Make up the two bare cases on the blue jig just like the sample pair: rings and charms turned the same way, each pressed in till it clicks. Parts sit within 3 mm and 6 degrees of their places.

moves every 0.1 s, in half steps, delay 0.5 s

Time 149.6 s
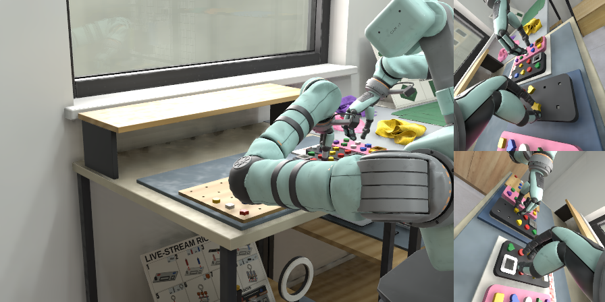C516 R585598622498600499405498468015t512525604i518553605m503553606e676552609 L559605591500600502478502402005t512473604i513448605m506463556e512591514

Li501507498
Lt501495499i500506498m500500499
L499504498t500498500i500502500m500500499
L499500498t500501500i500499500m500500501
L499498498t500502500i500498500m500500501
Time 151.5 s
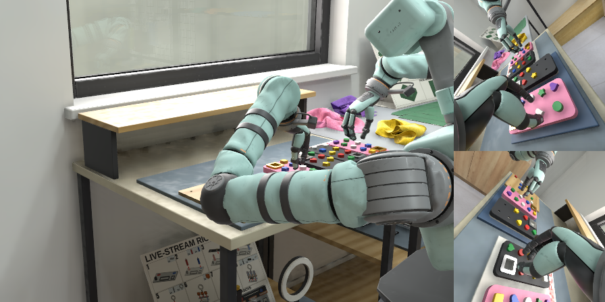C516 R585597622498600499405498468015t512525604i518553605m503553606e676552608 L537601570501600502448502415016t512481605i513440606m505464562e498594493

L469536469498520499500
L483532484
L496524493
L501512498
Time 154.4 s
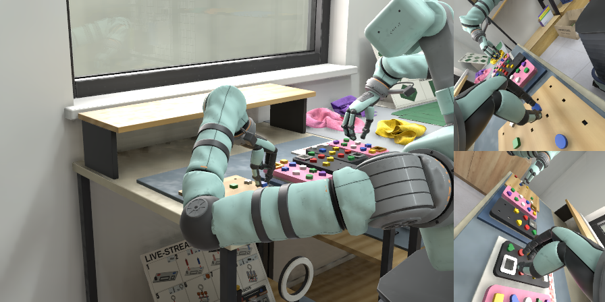C516 R585597622498600500405498468015t512525604i518553605m503553606e676552608 L524602557501600501424501435004t513474605i514451606m505463555e492595480

L579498562e552500571
L579498562e558500569
L581498561e561494565
L578496560e561492558
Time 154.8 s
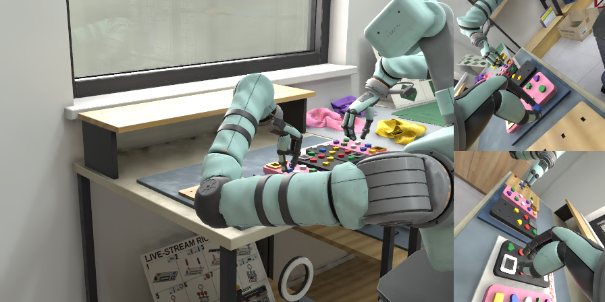C516 R585598622498600499405498468015t512525604i518553605m503553606e676552609 L539600570501600500424501435004t513474605i514451606m505464555e499593497

L568498552e554486548
L555504541e538480533
L533510524e523490517
L515516510
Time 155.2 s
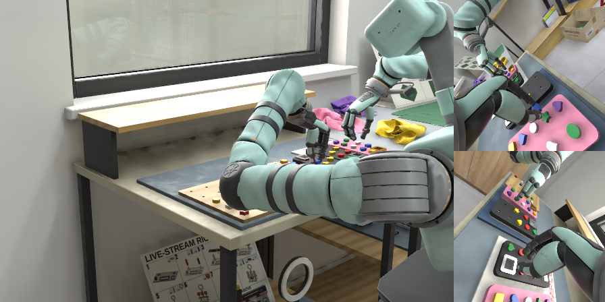C516 R585598622498600499405498468015t512525604i518553605m503553606e676552609 L559600586501600500424501435004t513474605i514451606m505464555e511591513

L505512503
hold
hold
hold
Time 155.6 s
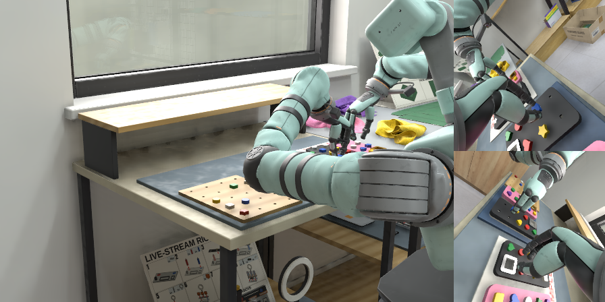C516 R585598622498600499405498468015t512525604i518553605m503553606e676552609 L569602595501600501424501435004t513474605i514451606m505464555e520587521

hold
L499496498500498500500
L502498499
L502498499
L501498498
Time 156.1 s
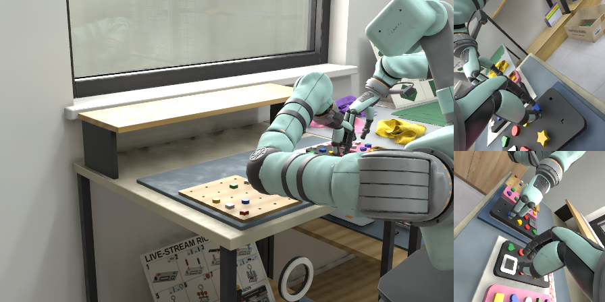C516 R585598622498600499405498468015t512525604i518553605m503553606e676552609 L569604595501600501424502435004t513474605i514451606m505464555e521588521

L499500498
L499504496
L501504496
L499504498
L499506498t502491497i501509497m500499499
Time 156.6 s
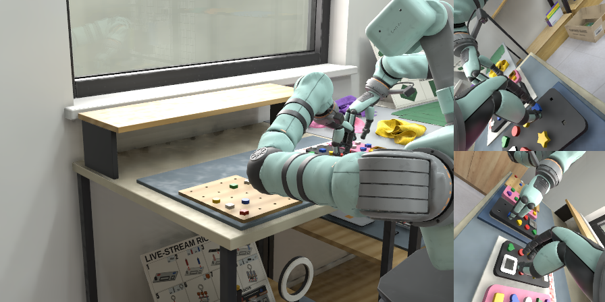C516 R585598622498600499405498468015t512525604i518553605m503553606e676552609 L569604596501600501424502435004t513474605i514451606m505464555e521588521

hold
hold
hold
hold
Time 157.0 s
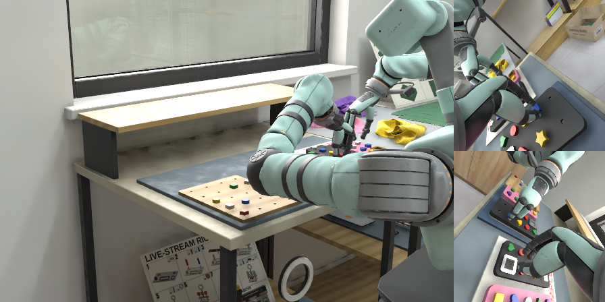C516 R585597622498600499405498468015t512525604i518553605m503553606e676552609 L569605596501600501424502435004t513474605i514451606m505464555e521589521

Lt502493498i501506498
L499500498t501498499i500502499
L499498498t500501500i500499500
L499494496t500501500i500499500
L495480491t500502500i500498500
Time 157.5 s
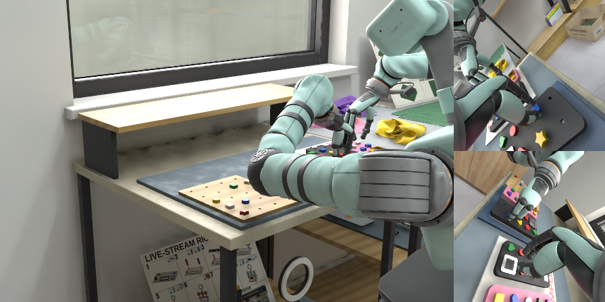C516 R585598622498600499405498468015t512525604i518553605m503553606e676552609 L569605596501600501424502435005t513474605i514451606m505463554e521589521

L488468485t500502500i500498500
L464474466t500505500i499493500m500500501
L438488446i499492499m500502503
L422496434t500502500i499494499m500502504
L417496431m500500506
L419496429m500500505
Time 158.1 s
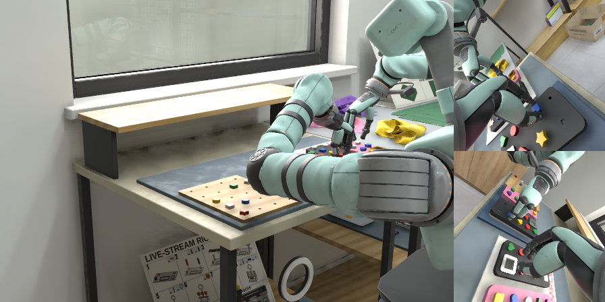C516 R585598622498600499405498468015t512525604i518553605m503553606e676552609 L568603595501600501424502435008t513476605i514449606m505463554e519587520

L419498429i500501500m500499504e450516430
L417498429i500501500e456516429
L417498429
L416498427m500500501
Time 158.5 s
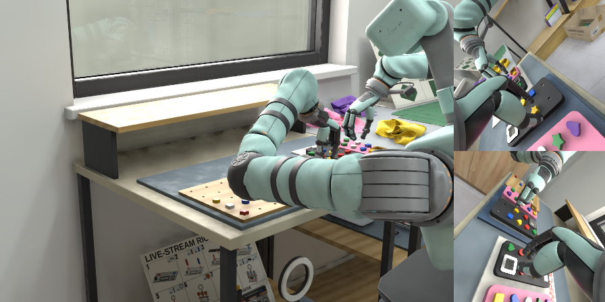C516 R585598622498600499405498468015t512525604i518553605m503553606e676552609 L554601583501600502425502434014t513480605i513442605m505464557e506590508

L416498427
L417498429
L417498429e481502429
L419504430498502501500
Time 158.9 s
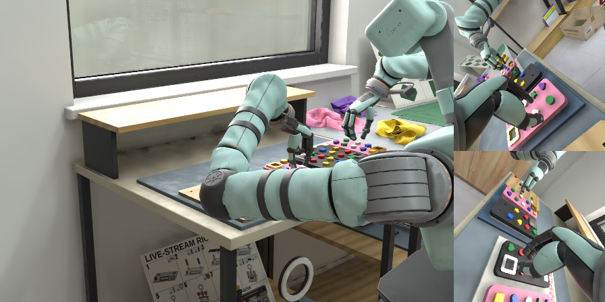C516 R585598622498600499405498468015t512525604i518553605m503553606e676552608 L534601566501600502425502434014t513480605i513442605m506463561e496592491

L422510434
L438522446
L457536462
L478536479
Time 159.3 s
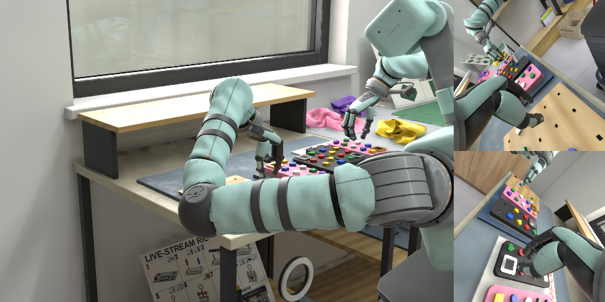C516 R585598622498600499405498468015t512525604i518553605m503553606e676552608 L516601550501600502424502435014t513480605i513442605m506464562e490592473

L494528491
L499514498
hold
hold
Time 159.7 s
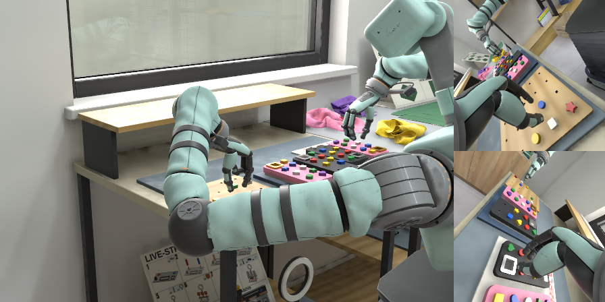C516 R585597622498600499405498468015t512525604i518553605m503553606e676552608 L503605540501600502424502435014t513480605i513442605m506464562e489594460

hold
L501500498t500494500i500504500
L501504498500498500500
Li500504500
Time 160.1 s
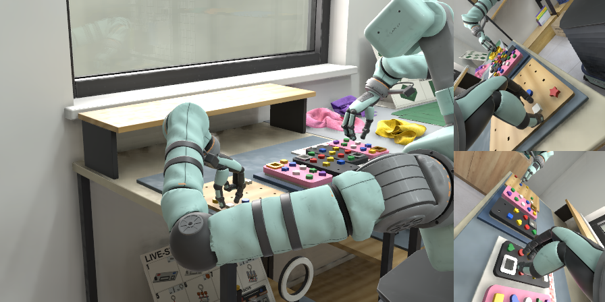C516 R585598622498600499405498468015t512525604i518553605m503553606e676552609 L501611538501600501424502435014t513480605i513442605m506464562e489597459

Lt500495500i500505500
Lt500495500
L501498498t500495500i501505500
Lt500498499i500501499
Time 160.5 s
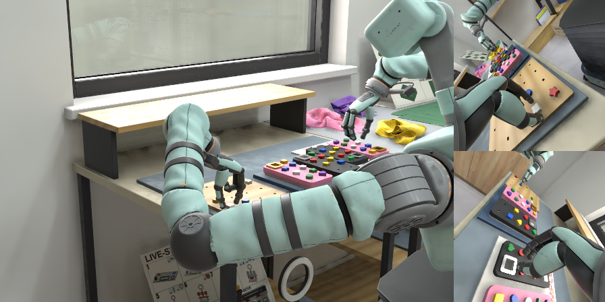C516 R585598622498600499405498468015t512525604i518553605m503553606e676552609 L501611538501600501424501435009t513476605i513444605m506464562e489597459

L501500498t501494498i501505498m500500499
Lt501492497i501507498m500500497
L501498498
L501490498m500500497
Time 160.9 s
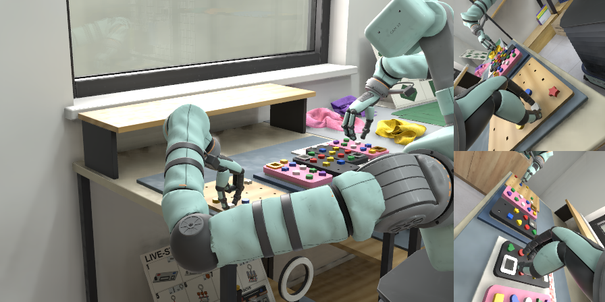C516 R585598622498600499405498468015t512525604i518553605m503553606e676552609 L501611538501600501424501434005t513473605i513448606m506464562e489597459

L502480499m500500497
L507464502
L514450507
L540454525m500500497e498484540
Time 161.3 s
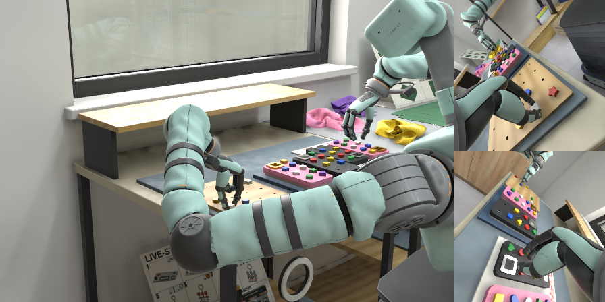C516 R585598622498600499405498468015t512525604i518553605m503553606e676552609 L501611538501600501424501435003t513472604i513449605m506464560e489597458

L566468545e505496559
L579482556e510502568
L584492558
L586498558
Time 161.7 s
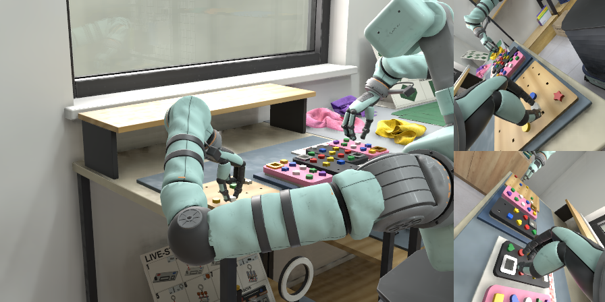C516 R585597622498600500405498468015t512525604i518553605m503553606e676552609 L504603540501600501424501434003t513472604i513448605m506463557e488592460

L588498557
L585496556
L585496556e535508576
L586498558
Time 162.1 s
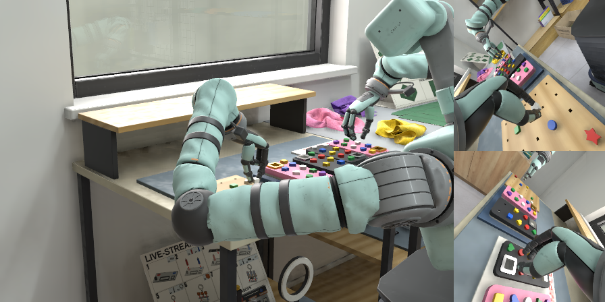C516 R585598622498600499405498468015t512525604i518553605m503553606e676552609 L519600551501600500424501435003t513472604i513448605m506463555e490591474

L586498558
L583498556
L581498555
L573500547
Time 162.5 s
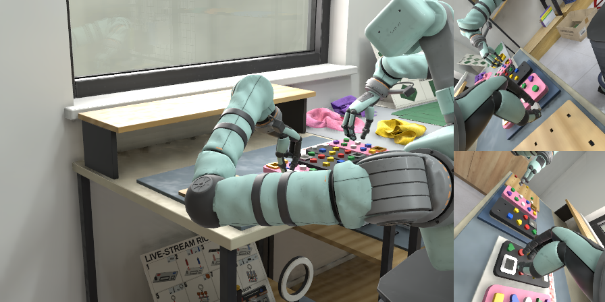C516 R585598622498600500405498468015t512525604i518553605m503553606e676552608 L538600564501600500424501435003t513472604i513448605m506463555e496591491

L560502538
L537510523
L517518510
L507514502
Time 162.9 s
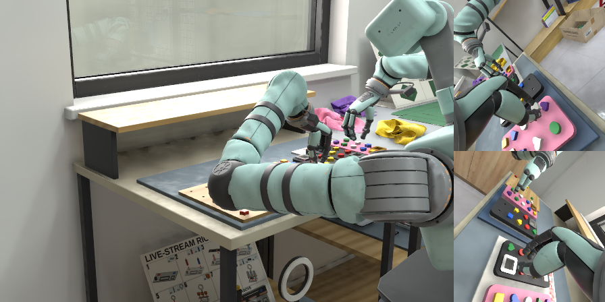C516 R585598622498600499405498468015t512525604i518553605m503553606e676552609 L556600577501600500424501435003t513472604i513448605m506463555e506589507

hold
L499496498502500499500
hold
hold
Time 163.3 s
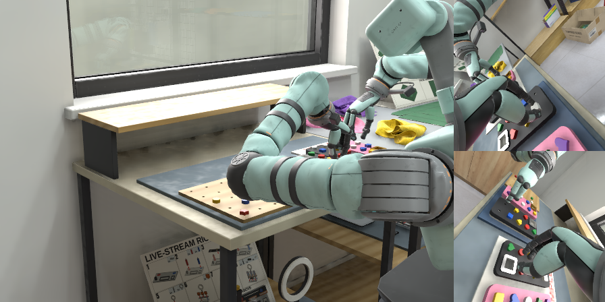C516 R585598622498600499405498468015t512525604i518553605m503553606e676552609 L565603584501600500424501435003t513472604i513448606m506463555e512589513

L499498496
L497498497
L499500496e504514501
L499502496e504514501
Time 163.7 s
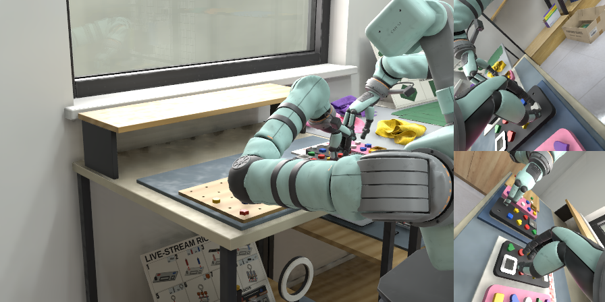C516 R585598622498600499405498468015t512525604i518553605m503553606e676552609 L566604584501600501424502435003t513472604i513448606m506463555e512590513

L499504498
L501504498
L501506496
L501506496t501494499m500499499
L499504498
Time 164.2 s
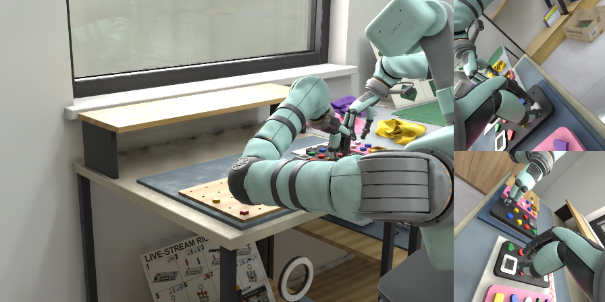C516 R585598622498600499405498468015t512525604i518553605m503553606e676552609 L565605584501600501424502435003t513472604i513448606m506463555e512592513

hold
hold
L499502498t501496499i501505498
L501500498t500499500i500502500
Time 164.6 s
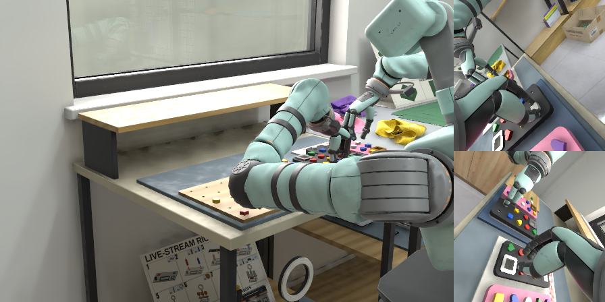C516 R585597622498600499405498468015t512525604i518553605m503553606e676552609 L565605584501600502424502435003t513472604i513448605m506463554e512593513

L501498498t500501500i500499500
L499494498t500501500i500499500
L495480495502496499500t500502500i500498500
L484468494502492499500t500502500i500497500
L452474490500484500500t500506500i500495500m500500501
L420488486500474500500m500502503
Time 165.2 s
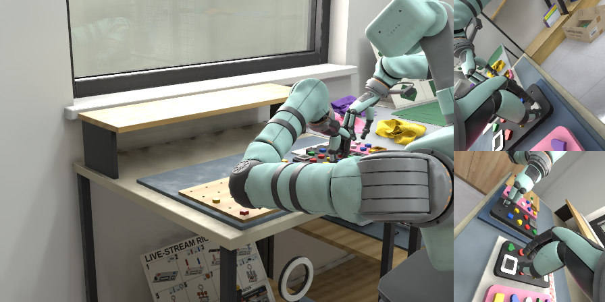C516 R585598622498600499405498468015t512525604i518553605m503553606e676552609 L565605584501600501424502435004t513472605i513448606m506462554e512592513

L400496483500470500500m500501506
L394498483498468501500m500501506
L394496483498466501500m499500505
L394498483500466500500e471506454
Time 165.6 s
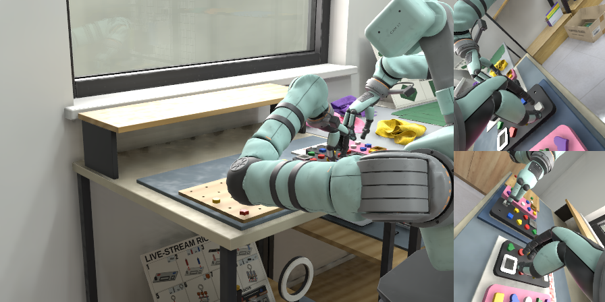C516 R585597622498600499405498468015t512525604i518553605m503553606e676552609 L560601583501600502429502429009t513475605i513445606m506462554e509589511

L396502482500468500500
L400508483501470502500m500499501
L420522488501472502500
L444536490500476500500
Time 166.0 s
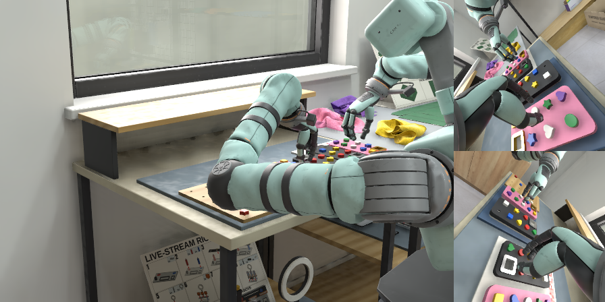C516 R585598622498600499405498468015t512525604i518553605m503553606e676552608 L540601580501600502446502416014t513479605i513442606m506464560e499589499

L471536493498486501500
L493528496
L501514498501498502500
hold
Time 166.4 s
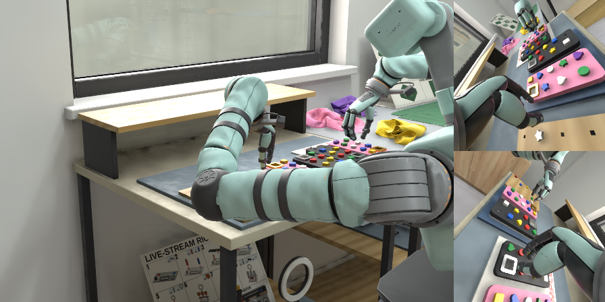C516 R585598622498600499405498468015t512525604i518553605m503553606e676552608 L517603577501600502468502405014t513479605i513441606m505464562e495591489

hold
L499500498t500497500i500504500
L499504498t500494500i500506500
L499502496502502499500i500506500
